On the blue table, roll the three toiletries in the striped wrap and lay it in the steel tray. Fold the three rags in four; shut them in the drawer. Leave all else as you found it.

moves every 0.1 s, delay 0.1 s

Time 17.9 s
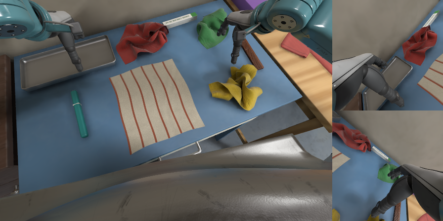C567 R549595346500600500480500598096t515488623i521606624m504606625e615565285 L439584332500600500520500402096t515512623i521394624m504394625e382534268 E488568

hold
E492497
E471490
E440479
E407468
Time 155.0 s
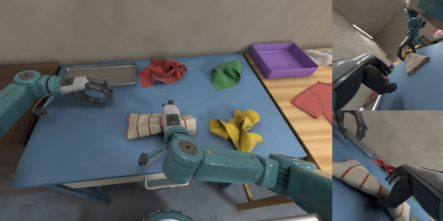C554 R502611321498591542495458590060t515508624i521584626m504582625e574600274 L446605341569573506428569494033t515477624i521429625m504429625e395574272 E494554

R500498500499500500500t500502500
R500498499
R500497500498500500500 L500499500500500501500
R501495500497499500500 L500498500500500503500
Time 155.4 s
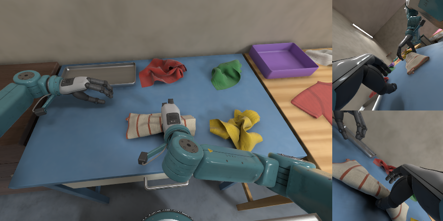C554 R502611320498591541495459591063t515508624i521585626m504585625e574600274 L446605341568573506427568493034t515478624i521429625m504429625e395574271 E494554

R501490501495499500500 L502495498500499507500
R502486502493499499500 L503493497499499511500
R502483502492499499500t500501500e494493513 L504493496498499513500e485486496
R503484502491498500500 L504493497498498513500e486484497
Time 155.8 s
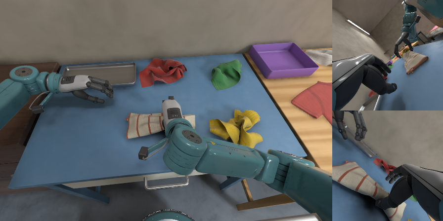C554 R502607321498594535493465594062t515508624i521585626m504585625e573599276 L447604340560580506421561492034t515478624i521429625m504429625e392572270 E494554

R504484503491498500500 L503493497499498513500
R505485503491498499500 L504493497499499512500
R510489505493493498500 L504495497498498511500
R516494508495487498500 L503496497498498509500
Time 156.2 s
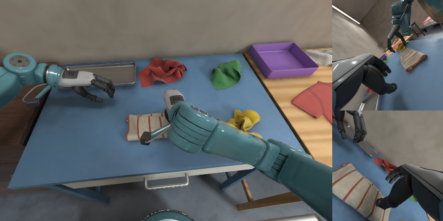C554 R504600321497598522491478597062t515508624i521585625m504585625e571596281 L448601339544590506411544489034t515478624i521429625m504429625e387566269 E494554

R520496509497484498500 L503496498498498508500
R521497508497483498500 L503497498498497508500
R521497508496483498500 L503497498499497508500
R520497508496483498500 L504497497499498508500
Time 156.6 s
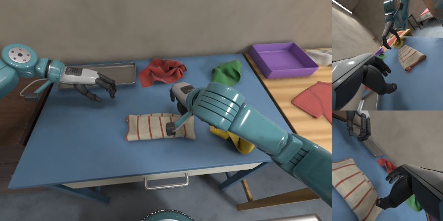C554 R511598324497599515469485594062t515509624i521585625m504585625e582592282 L449600338531595505406532484034t515478624i521429625m504429625e385562269 E494554

R520496509497483498500 L504497498498498508500
R520497509497483498500 L503497498498497508500
R520497508496484498500 L503497498498497508500
R520497508496484498500 L503497498498497508500
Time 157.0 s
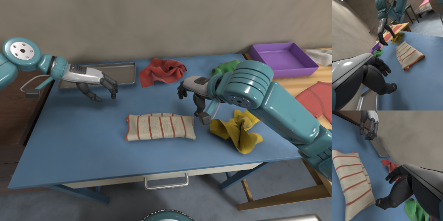C554 R520597327497600509446490584062t515509624i521585625m504585625e595585281 L450599337520598503404520480034t515478624i521429625m504429625e384558270 E494554

R520496508496483498500 L504497498498498508500
R521496508496483498500 L504497498499498509500
R520497508496484498500 L503497498499498509500e501488506
R519497508497485498500 L502498498498497508500
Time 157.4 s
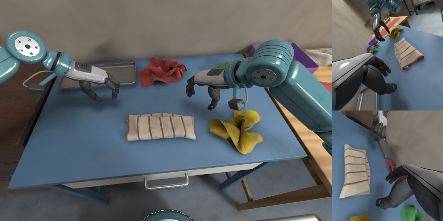C554 R529595330498600503427497568062t515509624i521585625m504585625e604578280 L451597336507600502403507476034t515478624i521429625m504429625e385555272 E494554

R512498505498490499500 L501499499
L501500499
hold
hold
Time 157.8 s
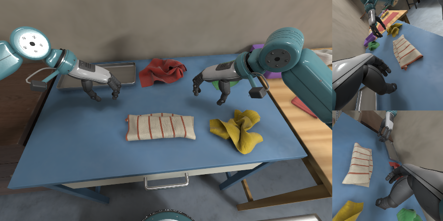C554 R534594332500600500418500557062t515509624i521585625m504585625e607575280 L451597335500600500404500474034t515478624i521428625m504429625e386552274 E494554

hold
hold
L507501500500501500500
L516502499500502500500
L526504499500504500500
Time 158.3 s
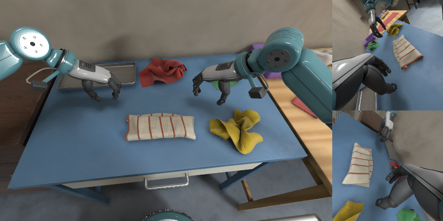C554 R534594332500600500418500557062t515509624i521585625m504585625e607575280 L452597335500600500403500474034t515478624i521429625m504429625e386552274 E494554

L533506498500505500500
L536507498500505500500
L537506498500505500500
L537506498501505500500
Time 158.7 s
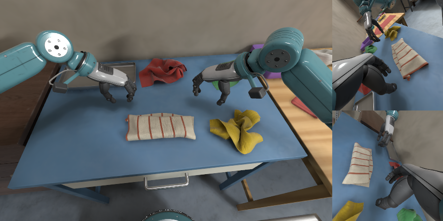C554 R534594332500600500418500557062t515509624i521585625m504585625e607575280 L465599334500600500402500480034t515478624i521429625m504429625e393555280 E494554

L536506498501506500500e523502515
L535507499500506500500e524501515
L535509499500505500500
L532515498500503499500
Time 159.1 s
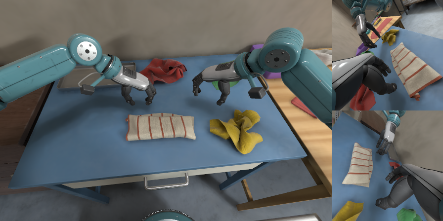C554 R534594332500600500418500557062t515509624i521585625m504585625e607575281 L480602334500600500401500489034t515478624i521429625m504429625e403556287 E494554

L527519498
L520520498
L514518499501500499500
L507514499
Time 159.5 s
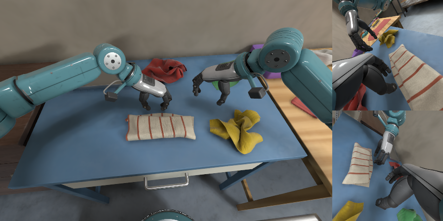C554 R534594332500600500418500557062t515509624i521585625m504585625e607575280 L492609333500600500400500491034t515478624i521428625m504429625e411560290 E494554

L503511499500500499500
L501509500
L500508500
L499506500
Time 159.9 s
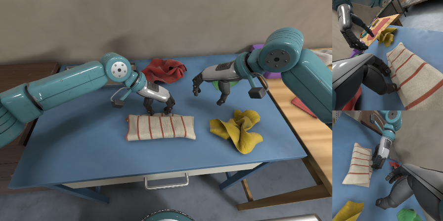C554 R534594332500600500418500557062t515509624i521585625m504585625e607575280 L494614332502600500400502491034t515478624i521428625m504429625e413563289 E494554

L499505499
hold
hold
L500502500t500500501
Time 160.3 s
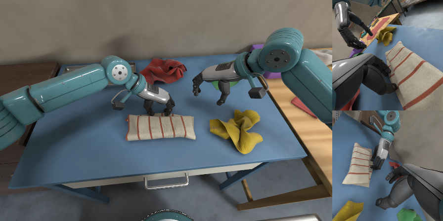C554 R534594332500600500418500557062t515509624i521585625m504585625e607575280 L494616332502600501400502491034t515478624i521428625m504429625e413564289 E494554

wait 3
Lt500496500i500503500m500503500
Lt500494500i500505500m500505500
Lt500494500i500505500m500505500
Lt500494499i500505500m500505500
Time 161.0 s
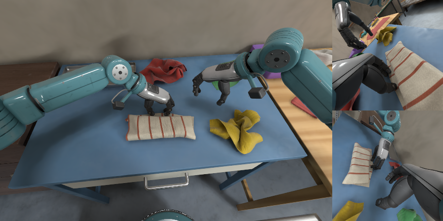C554 R534594332500600500418500557062t515509624i521585625m504585625e607575281 L494616333501600501400501491030t515476625i521431625m504431625e413564289 E494554

Lt500493499i500505500m500505500
Li500505500m500505500
Li500505500m500505500
Lt500496500i500505500m500505500
